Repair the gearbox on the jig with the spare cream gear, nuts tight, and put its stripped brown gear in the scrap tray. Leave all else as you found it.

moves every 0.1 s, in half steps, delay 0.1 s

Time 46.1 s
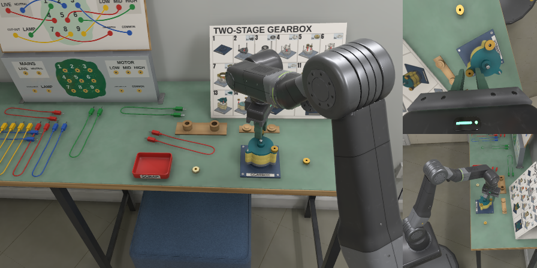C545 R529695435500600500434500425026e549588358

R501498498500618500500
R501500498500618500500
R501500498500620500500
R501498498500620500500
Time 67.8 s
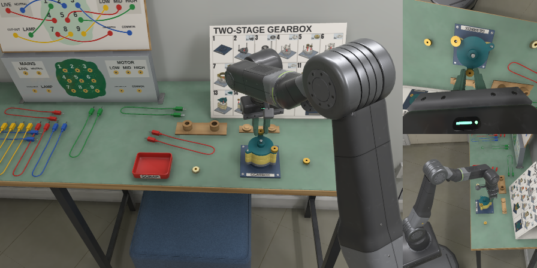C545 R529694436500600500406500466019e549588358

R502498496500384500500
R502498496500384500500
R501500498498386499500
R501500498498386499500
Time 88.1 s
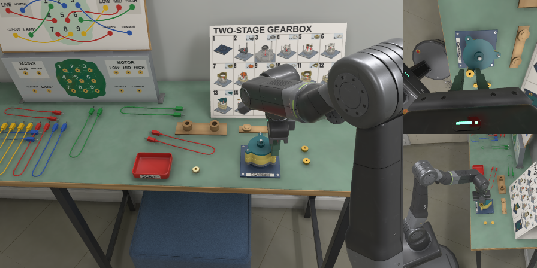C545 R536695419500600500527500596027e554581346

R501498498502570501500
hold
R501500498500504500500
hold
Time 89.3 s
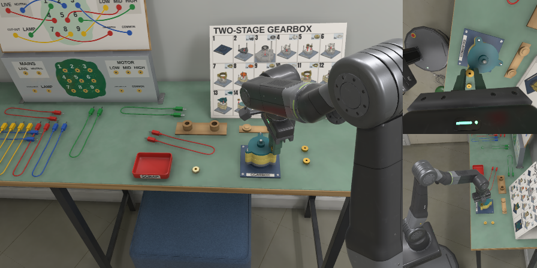C545 R536694419500600500466500594019e554581346

R501500498500382500500
R501500498500380500500
R501500498500380500500
R501500498500380500500
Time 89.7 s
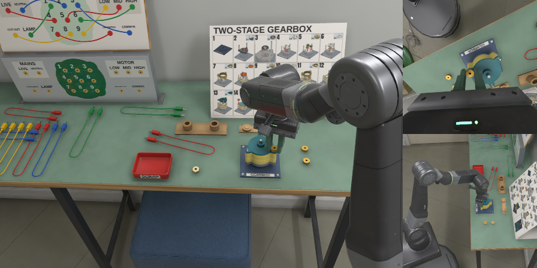C545 R537694419500600500402500521019e554581346

R501500498500380500500
R501500498500382500500
R501500498500382500500
R501500498500380500500
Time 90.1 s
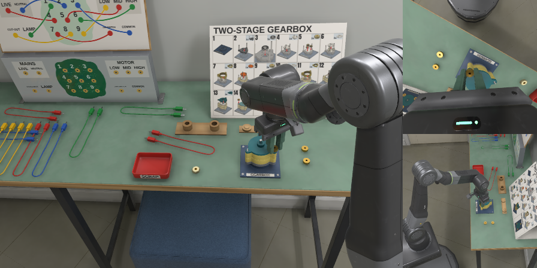C545 R537694419500600500422500437019e554581346

R501498498500380500500
R501500498500380500500
R501500498500380500500
R501500498500382500500
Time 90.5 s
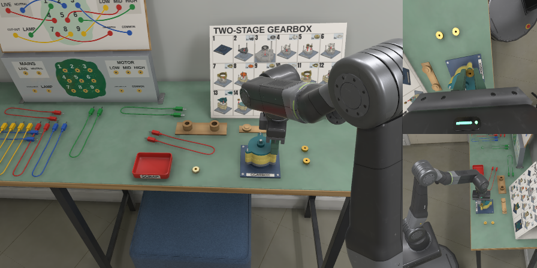C545 R537694419500600500502500400019e554581346

R501500498500382500500
R501500498500380500500
R501500498500380500500
R501500498500380500500
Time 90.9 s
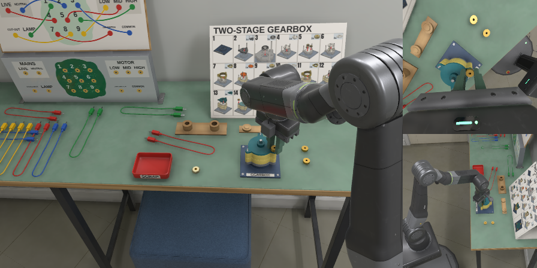C545 R537694419500600500579500439019e554581346

R501500498500388500514
R501500498500430500508
hold
hold
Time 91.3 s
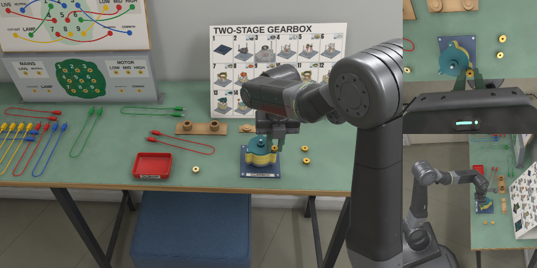C545 R537694419500600500600500499019e554581346

hold
R501498498500500500500
hold
hold
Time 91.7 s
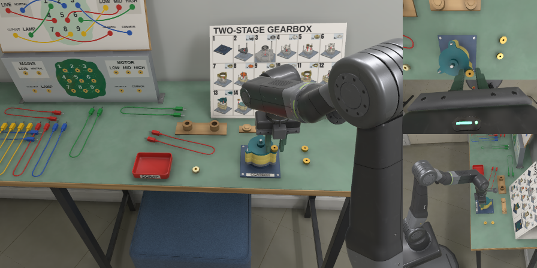C545 R537694419500600500600500499027e554581346

R501498498500550500500
R501498498500600500500
R501498498500618500500
R501498498500618500500
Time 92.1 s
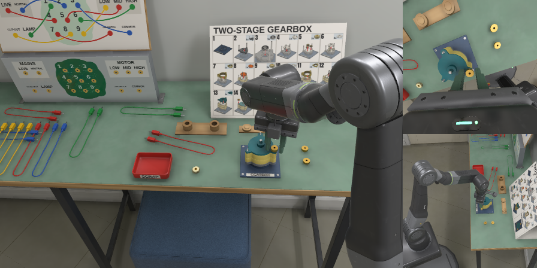C545 R537694419500600500583500444027e555581346

R501500498500620500500
R501500498500620500500
R501500498500620500500
R501498498500618500500
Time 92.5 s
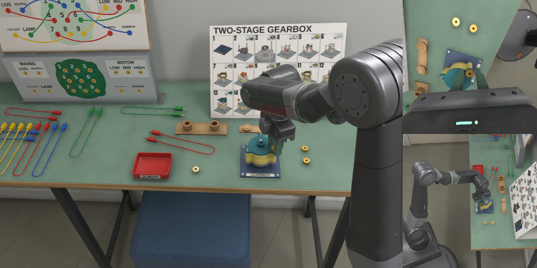C545 R537694419500600500507500400027e554581346

R501498498500618500500
R500498500500620500500
R498498499500620500500
R499500497500620500500
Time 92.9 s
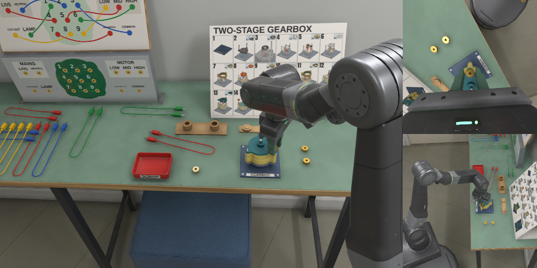C545 R537694419500600500435500424027e554581346

R501500498500620500500
R503498499500618500500
R501498498500618500500
R501498498500620500500
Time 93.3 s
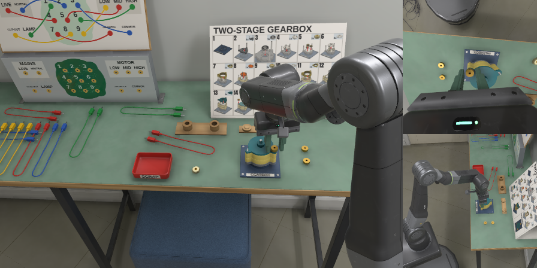C545 R537694419501600500401501515027e554581346

R501500498500620500500
R501500498502618501500
R501498498502618501500
R501498498500620500500
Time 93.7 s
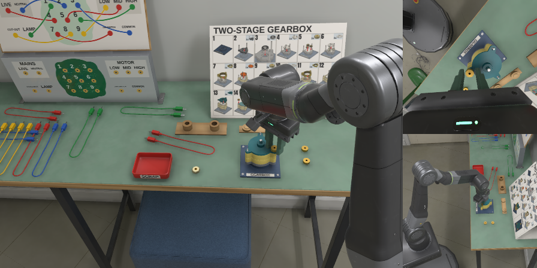C545 R536694419500600500441500581027e554581346

R501498498500620500500
R501500498500620500500
R501498498502620501500
R501498498502610501474
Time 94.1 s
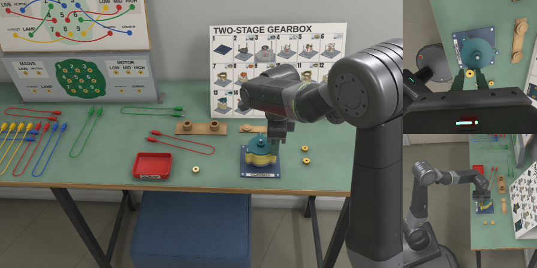C545 R537694419500600500537500593027e554581346

R501498498500568500500
R501500498500524500500
R501500498500504500500
hold
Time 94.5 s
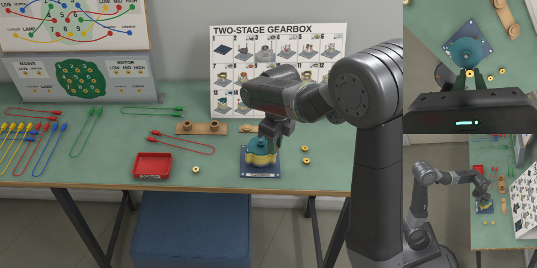C545 R537694419500600500564500577019e554581346

hold
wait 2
R501498498500450500500
R501498498500400500500
R501498498500382500500
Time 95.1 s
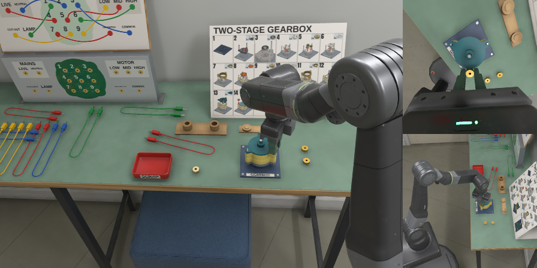C545 R537694419500600500542500591019e554581346

R501498498500382500500
R501498498500382500500
R501498498500380500500
R501498498500380500500
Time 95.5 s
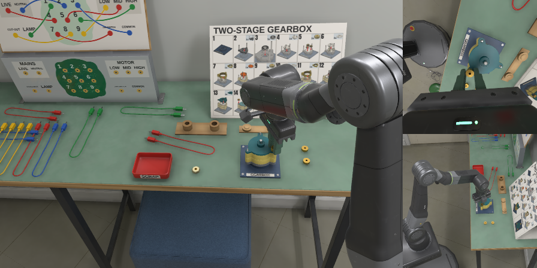C545 R537694419500600500446500584019e554581346

R501498498500380500500
R501498498500380500500
R501498498500382500500
R501498498500382500500
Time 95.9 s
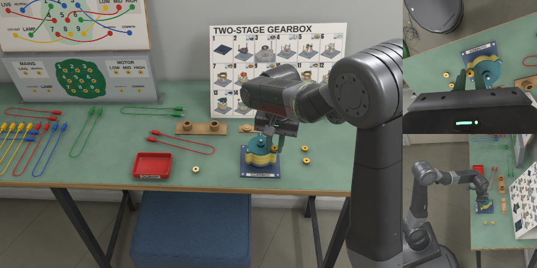C545 R537694419500600500402500521019e554581346

R501498498500380500500
R501498498500380500500
R501498498500380500500
R501498498500380500500
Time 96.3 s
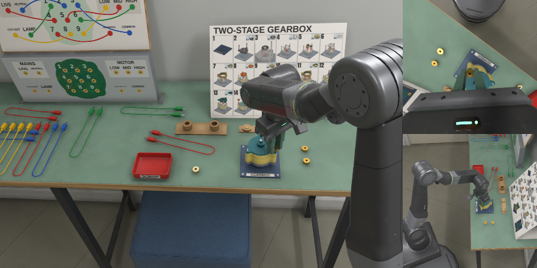C545 R537694419500600500430500428019e554581346

R501498498500380500500
R501498498500382500500
R499498497500382500500
R499498497500380500500
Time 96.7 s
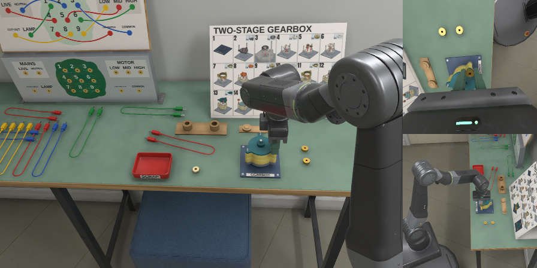C545 R537694419500600500512500401019e554581346

R501498498500380500500
R501498498500380500500
R501498498500380500500
R501498498500382500500
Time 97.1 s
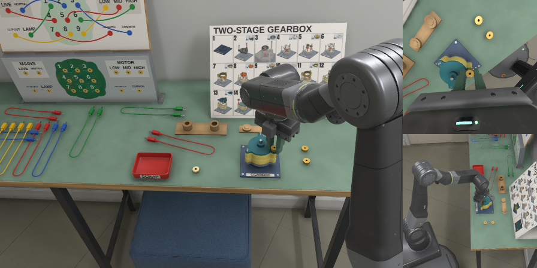C545 R537694419500600500579500439019e554581346

R501498498500390500514
R501498498500430500507
R501498498500474500500
hold
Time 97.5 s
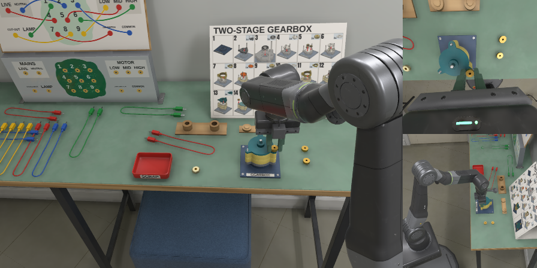C545 R536694419500600500600500499019e554581346

hold
hold
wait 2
R501500498500550500500
R501500498500600500500
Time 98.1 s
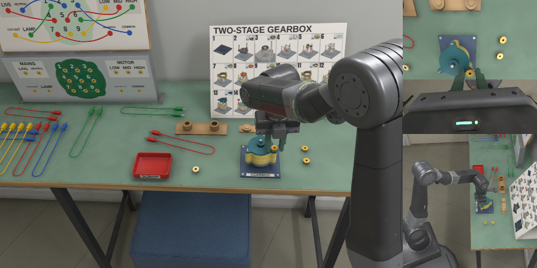C545 R537694419500600500600500495026e554581346

R501498498500618500500
R501498498500620500500
R501498498500620500500
R501500498500618500500
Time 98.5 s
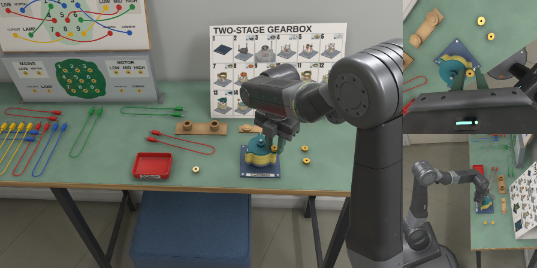C545 R537694419500600500559500419026e554581346

R501500498500618500500
R501498498500620500500
R501498498500620500500
R501498498500620500500
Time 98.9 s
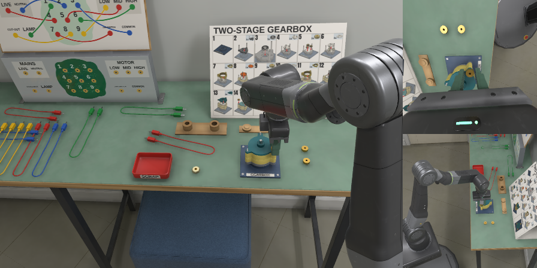C545 R537694419500600500485500401026e554581346

R501500498500620500500
R501498498500618500500
R501498498500618500500
R501498498500620500500
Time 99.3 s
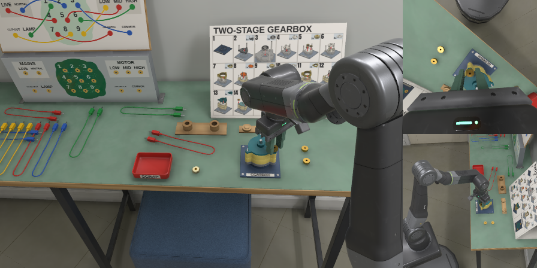C545 R537694419500600500413500450026e555581346

R501500498500620500500
R501500498500618500500
R501498498500618500500
R501498498500620500500
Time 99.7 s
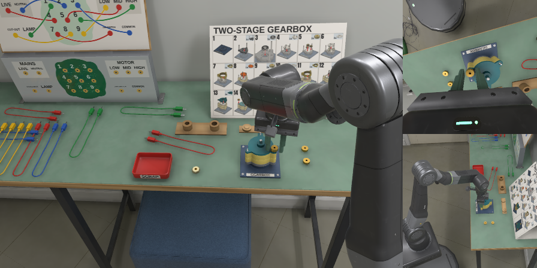C545 R537694419500600500412500547026e554581346

R501498498500620500500
R501500498500620500500
R501500498500620500500
R501498498500618500500
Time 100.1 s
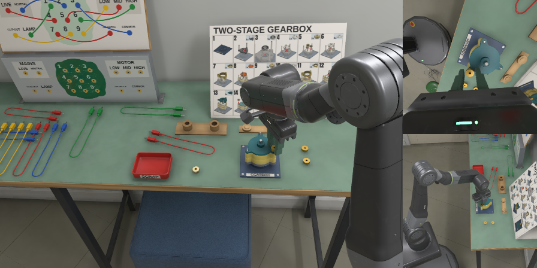C545 R537694419500600500471500596026e554581346

R501498498502618501500
R500498500502612501474
R501498498500570500500
R501500498500524500500
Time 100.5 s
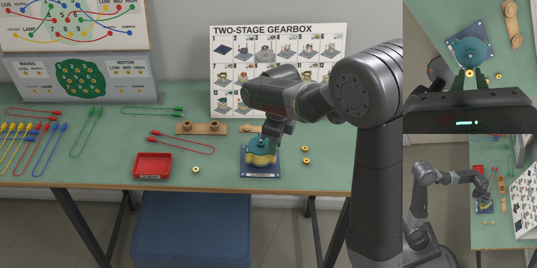C545 R537694419500600500555500584026e555581346

hold
R499500497500500500500
hold
hold
hold
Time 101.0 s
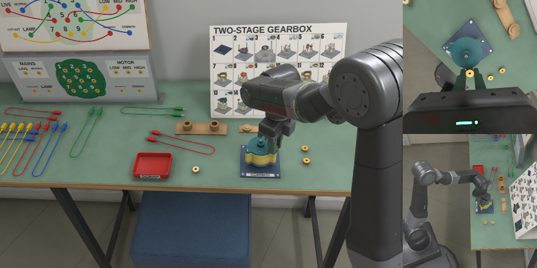C545 R537694419500600500564500577019e554581346

R501500498500452500500
R501498498500404500500
R501498498500386500500
R501500498500386500500
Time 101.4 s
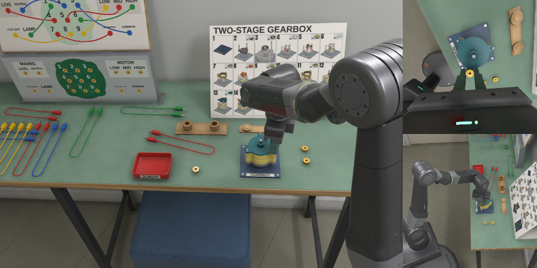C545 R537694419500600500512500599019e555581346

R501500498500386500500
R501498498500386500500
R501498498500384500500
R501500498500384500500
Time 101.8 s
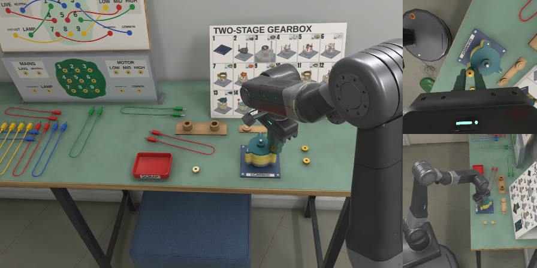C545 R537694419500600500432500574019e554581346

R501500498500386500500
R501498498500386500500
R501500498500386500500
R501500498500384500500
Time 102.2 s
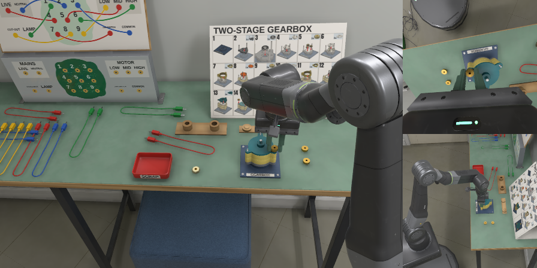C545 R537694419500600500400500497019e554581346

R501500498500384500500
R501498498500386500500
R501500498500386500500
R501500498500386500500
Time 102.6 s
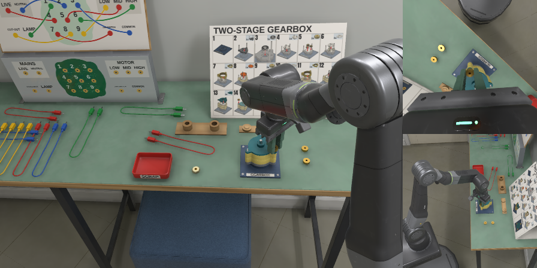C545 R537694419500600500430500429019e554581346

R501500498500386500500
R501498498500384500500
R501498498500384500500
R501498498500386500500
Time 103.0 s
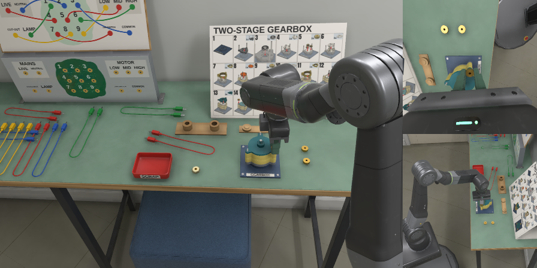C545 R537694419500600500509500400019e554581346

R500500500500386500500
R500500500500386500500
R501498498500386500500
R501498498500384500500
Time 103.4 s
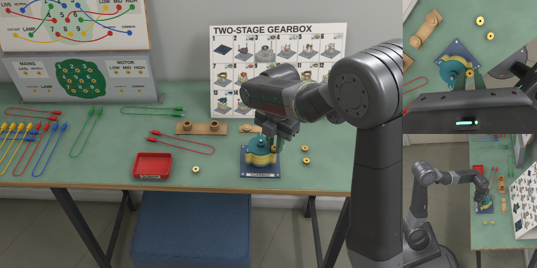C545 R537694419500600500587500451019e554581346

R501498498500384500500
R501498498500394500500
R501492498499434502500
R501484498499476502500
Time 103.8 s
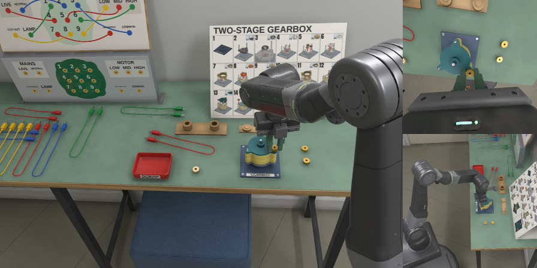C545 R537694419501600500598499517019e554581346

R501474498
R501468498
R501470498
R501480498
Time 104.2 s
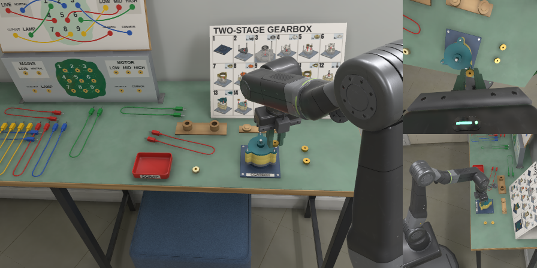C545 R537688419500600500598500522019e556580344

R501490498
hold
hold
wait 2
R509498496502532501500
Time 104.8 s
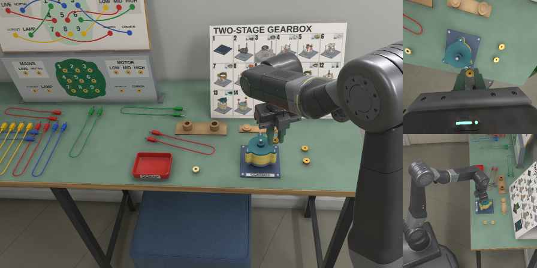C545 R537686419500600499598500522019e556579342

R521500491502568501500
R533502484500594500500
R544506480500610500500
R552514478501616498500
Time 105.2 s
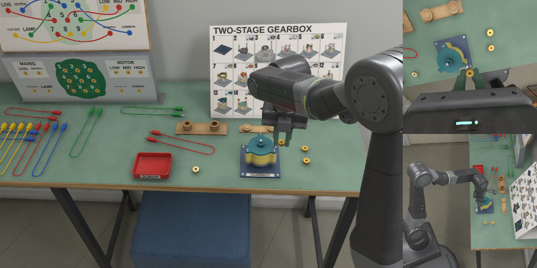C545 R543687416499600500590501457019e559578340

R559522474499618497500
R561532473498618499500
R559542474500618500500
R544552480500618500500
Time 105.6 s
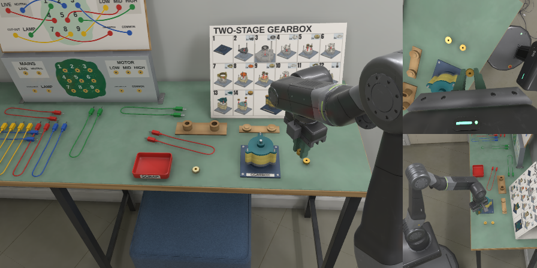C545 R554693411500600500534500406019e562577339

R527560487500616500500
R514558494501616498500
R509552496501618498500
R505542496500618500500
